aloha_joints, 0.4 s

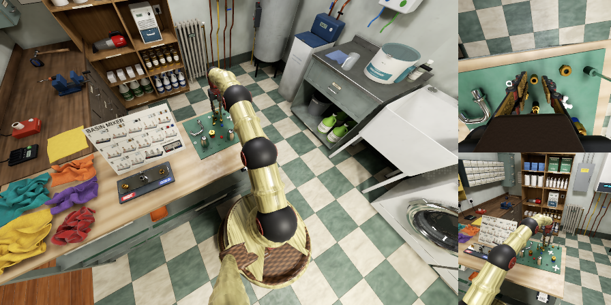R joints 5 60 11 44 0 65 -5, 843 -66 43, -1 0 -100, 0 -100 0, 34. Torso joints 245. Base. Camera 46 165 860, 46 -19 -87, -38 -93 0
[0.084, 1.041, 0.193, 0.772, 0.003, 1.139, -0.084, 0.26, 0.245, 0.000, 0.000, 0.000]

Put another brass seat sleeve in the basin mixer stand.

[0.084, 1.041, 0.196, 0.774, 0.003, 1.133, -0.083, 0.08, 0.245, 0.000, 0.000, 0.000]
